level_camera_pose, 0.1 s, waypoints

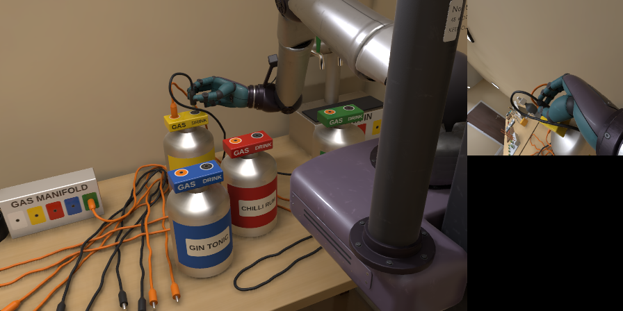R -114 415 1023, -79 -3 -62, -61 -15 78, 9, tips 14 34 124, 24 58 126, 5 58 125, -10 43 56, -22 42 51. Base. Camera 1464, -2 50 87, 100 5 0
R472604506421497438439485578009t500500500i500500500m500500500r500500500l500500500 B500500500

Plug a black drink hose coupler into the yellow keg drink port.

R471605506421497439440485578000t505529488i496483493m500485492r500499500l501500500
